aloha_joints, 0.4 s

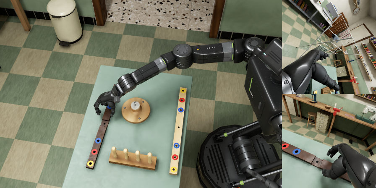R joints 90 14 -82 36 64 -49 58, 785 -146 49, 14 32 -94, 92 -38 0, 50, tips 15 15 124, 23 79 126, 6 79 125, -10 40 66, -22 39 60. L joints -1 61 79 142 77 -92 129, 329 420 377, 88 -46 -6, -42 -84 34, 96, tips 15 12 123, 21 -106 124, 4 -106 125, -13 -107 122, -28 -104 102. Torso joints 206. Base. Camera 686 693 1464, -6 -54 -84, -99 16 -4
[-0.019, 1.057, 1.384, 2.485, 1.337, -1.604, 2.255, 1.00, 0.015, 0.012, 0.123, 0.021, -0.106, 0.124, 0.004, -0.106, 0.125, -0.013, -0.107, 0.122, -0.028, -0.104, 0.102, 1.576, 0.236, -1.435, 0.631, 1.110, -0.856, 1.020, 0.52, 0.015, 0.015, 0.124, 0.023, 0.079, 0.126, 0.006, 0.079, 0.125, -0.010, 0.040, 0.066, -0.022, 0.039, 0.060, 0.206, 0.000, 0.000, 0.000]

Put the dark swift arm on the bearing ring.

[-0.019, 1.056, 1.383, 2.485, 1.337, -1.604, 2.255, 1.00, 0.015, 0.012, 0.123, 0.021, -0.106, 0.124, 0.004, -0.106, 0.125, -0.013, -0.107, 0.122, -0.028, -0.104, 0.102, 1.544, 0.204, -1.437, 0.587, 1.089, -0.822, 1.031, 0.51, 0.015, 0.016, 0.124, 0.023, 0.078, 0.126, 0.006, 0.078, 0.125, -0.010, 0.040, 0.067, -0.021, 0.039, 0.060, 0.206, 0.000, 0.000, 0.000]
